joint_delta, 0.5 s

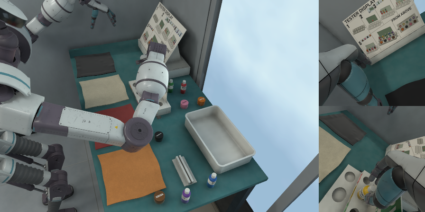R joints 95 22 -63 93 80 -71 -28, 728 122 130, 8 1 -100, 2 100 2, 34, tips 21 31 153, 30 85 154, 5 85 154. L joints 30 62 29 116 66 -90 11, 584 572 239, 0 0 -100, -100 0 0, 119, tips 21 13 152, 30 -130 154, 6 -130 154. Torso joints 411. Base. Camera 347 -915 968, 29 65 -70, 93 -37 4

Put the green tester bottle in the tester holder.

R546493521514517454527506t500497500i500503500m500503500 B500500500
